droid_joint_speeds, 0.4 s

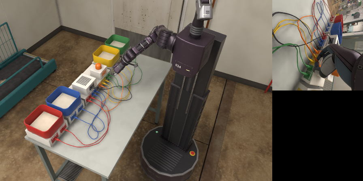R joints -66 28 40 119 22 -38 -8, 122 -497 124, -18 -50 -85, 98 -6 -17, 1, tips 14 30 91, 16 48 92, 5 38 52, -9 36 47, -18 35 42. Torso joints 839. Base. Camera 1134 376 1262, -59 -40 -70, -59 80 4

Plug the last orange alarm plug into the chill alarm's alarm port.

[0.06, 0.42, -0.08, -0.45, 0.65, 0.25, -0.73, 1.00, -0.002, -0.021, 0.015, -0.004, 0.018, 0.015, 0.000, 0.000, 0.000, 0.000, 0.000, 0.000, 0.000, 0.000, 0.000, -0.001, 0.000, 0.000, 0.000]
